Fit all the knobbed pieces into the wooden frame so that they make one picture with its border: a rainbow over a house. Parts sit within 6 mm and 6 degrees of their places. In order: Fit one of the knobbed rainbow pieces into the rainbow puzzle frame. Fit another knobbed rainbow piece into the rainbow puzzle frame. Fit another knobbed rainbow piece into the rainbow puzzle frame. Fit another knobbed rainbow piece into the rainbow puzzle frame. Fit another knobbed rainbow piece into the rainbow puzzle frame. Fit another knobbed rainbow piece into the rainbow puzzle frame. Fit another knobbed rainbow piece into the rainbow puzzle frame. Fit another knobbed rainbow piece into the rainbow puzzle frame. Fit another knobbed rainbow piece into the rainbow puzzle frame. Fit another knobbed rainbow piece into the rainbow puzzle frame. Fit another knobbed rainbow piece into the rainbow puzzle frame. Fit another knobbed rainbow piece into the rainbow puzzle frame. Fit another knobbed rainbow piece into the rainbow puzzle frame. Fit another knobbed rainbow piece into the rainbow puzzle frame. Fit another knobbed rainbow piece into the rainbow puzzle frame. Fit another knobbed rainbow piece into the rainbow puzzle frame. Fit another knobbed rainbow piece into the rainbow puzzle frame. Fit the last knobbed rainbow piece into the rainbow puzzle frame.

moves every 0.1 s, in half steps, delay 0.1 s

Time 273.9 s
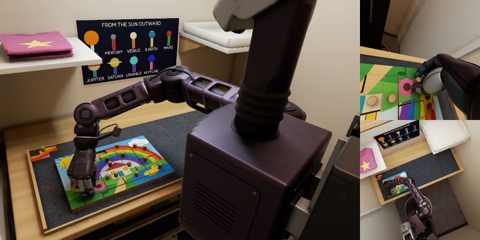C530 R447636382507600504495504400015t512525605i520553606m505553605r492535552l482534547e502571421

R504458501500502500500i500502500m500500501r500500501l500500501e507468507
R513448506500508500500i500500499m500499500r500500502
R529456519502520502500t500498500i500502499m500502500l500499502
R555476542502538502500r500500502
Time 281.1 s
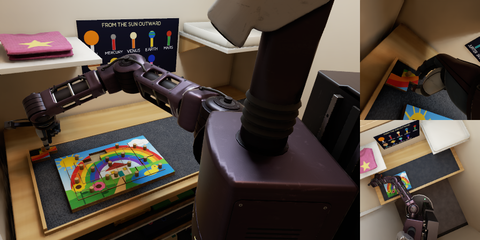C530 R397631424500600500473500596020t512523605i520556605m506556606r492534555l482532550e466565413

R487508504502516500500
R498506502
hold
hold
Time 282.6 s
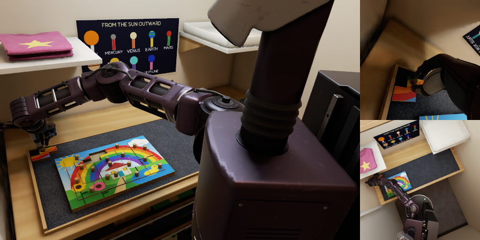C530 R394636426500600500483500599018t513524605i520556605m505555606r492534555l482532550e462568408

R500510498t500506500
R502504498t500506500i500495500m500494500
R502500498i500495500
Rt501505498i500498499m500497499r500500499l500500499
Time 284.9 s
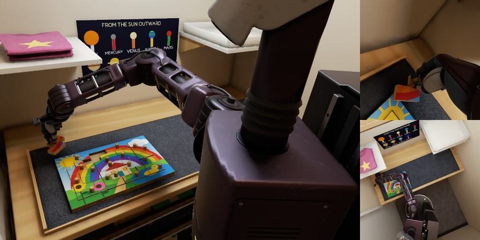C530 R406627423500600500416500554006t512530605i520549605m506548605r492535552l482533547e490563431

R540500493498424500500
R540500493500424500500
R538500493500424500500
R538498493500424500500
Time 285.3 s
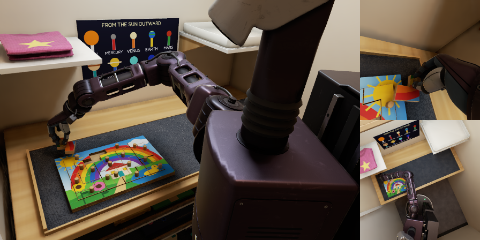C530 R414627422500600500400500505006t512530605i520549605m506548605r492535552l482533547e502565435

R540498493500422500500
R540500493502422500500
R538498491500422500500
R538498491500422500500
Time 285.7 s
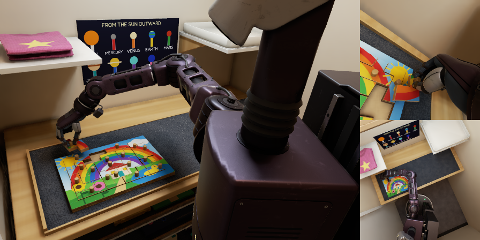C530 R422627421500600500411500453006t512530605i520549605m506548605r492535552l482533547e506567437

R538498491500422500500
R540500491500422500500
R538500491500424500500
R538500491500422500500e473496493
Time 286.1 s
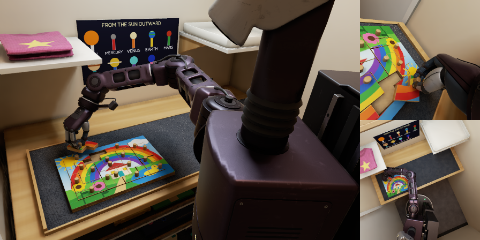C530 R430627420500600500448500415006t512530605i520549605m506548605r492535552l482533547e503567436

R538500491500424500500e469496492
R538500493500426500500e471496493
R534504494502436498500e475498491
R525508494502450498500
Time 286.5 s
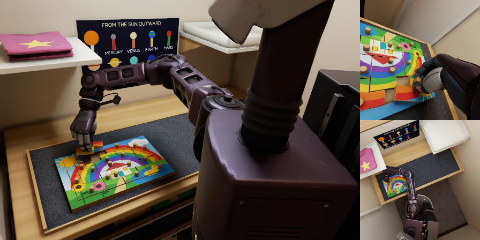C530 R437627418500600499498499400006t512530605i520549605m506548605r492535552l482533547e498567434

R515518495500470500500
R507524497500486500500
R504518499
R502508498
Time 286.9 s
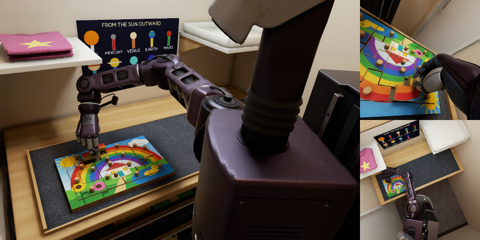C530 R440631418500600500517500401006t512530605i520549605m506548605r492535552l482533547e495567433

hold
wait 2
R500500498
R500502498500500498500
R500506498
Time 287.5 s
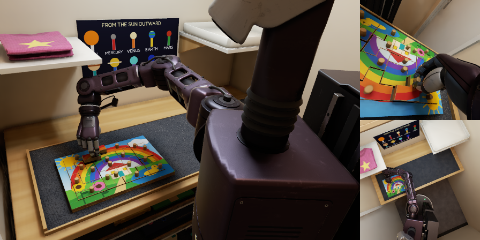C530 R440632418500600500517500401006t512530605i520549605m506548605r492535552l482533547e495567433

R500510498
R502512498e492498499
R502510498
R500508498
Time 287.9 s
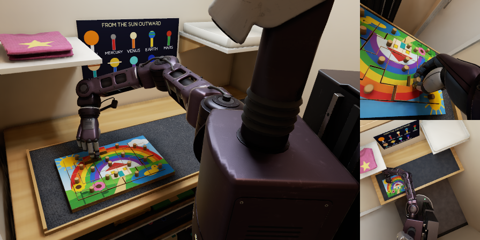C530 R440634418501600500517500401006t512530605i520549605m506548605r492535552l482533547e494567433

R500510498
R500508498
R502506498
R502504498
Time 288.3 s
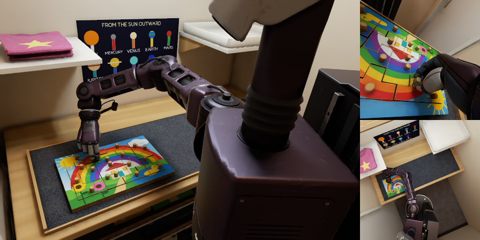C530 R440636418501600500517500401006t512530605i520549605m506548605r492535552l482533547e493568432

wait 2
Rt500503499i500499499m500498499
Rt500501500i500499500m500499500
Rt500498500i500502500m500502500
Rt500496500i500504500m500504500
Rt500496500i500504500m500504500
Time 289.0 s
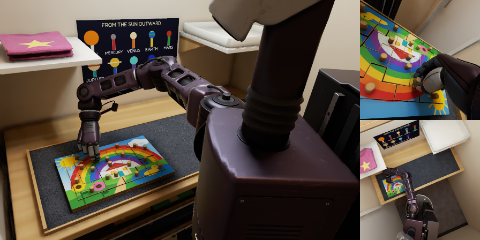C530 R440636418501600500517500401008t512529605i520550605m506549606r492535552l482533547e493568432

Rm500503500
Rt500497500i500501500
hold
R500492498t500498500
R500472498
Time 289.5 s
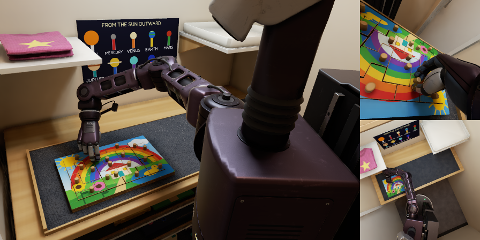C530 R440636418501600500517500401015t512525604i520553605m506552605r492535552l482533547e493568432

R504452501500502500500m500501500r500500501l500500501
R513438506500508500500t500501500r500500502
R523442510500514500500t500491500i500510500m500510500
R530460514500520500500t500488500i500512500m500512500l500500501
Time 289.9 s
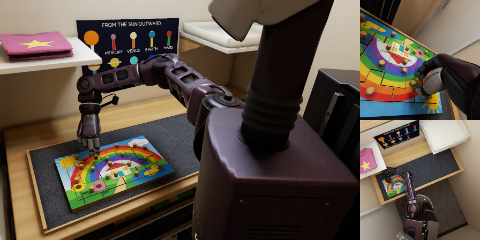C530 R442627419501600500513500401016t512525604i520553605m506554605r492534553l482533548e499564435

R532480516500520500500r500500502l500500501
R531488518500522500500
R531488518502522500500l500500501
R532490516502522500500r500499501
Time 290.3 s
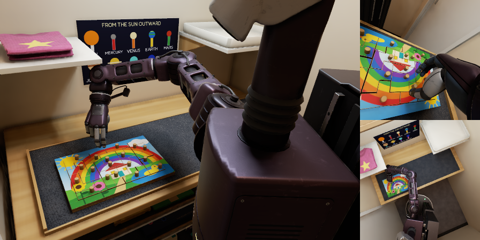C530 R448622422501600500498500400039t512513604i520565605m506565605r492534555l482533549e510565438

R525494510500518500500l500499501
hold
hold
hold
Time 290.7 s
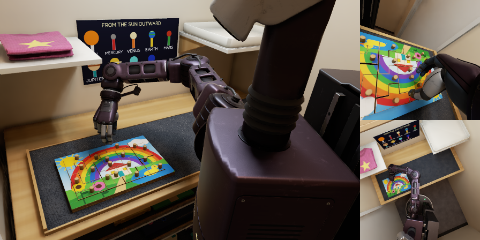C530 R452621425500600500488500401040t512513604i520565605m506565605r492533556l482533550e515567438

hold
hold
R500500498
hold
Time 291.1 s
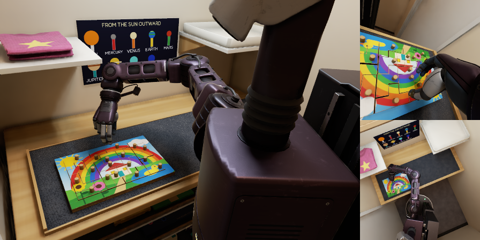C530 R452621424501600500489500401040t512513604i520565605m506565605r492533556l482532550e515567438

hold
hold
hold
hold
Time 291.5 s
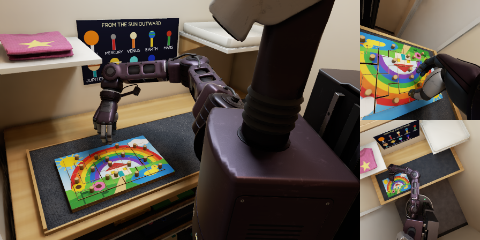C530 R452621424501600500489500401040t512513604i520565605m506565605r492533556l482532550e515567438

hold
hold
hold
hold
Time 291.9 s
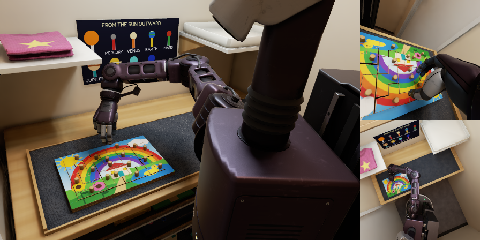C530 R452621424501600500489500401040t512513604i520565605m506565605r492533556l482532550e515567438

done
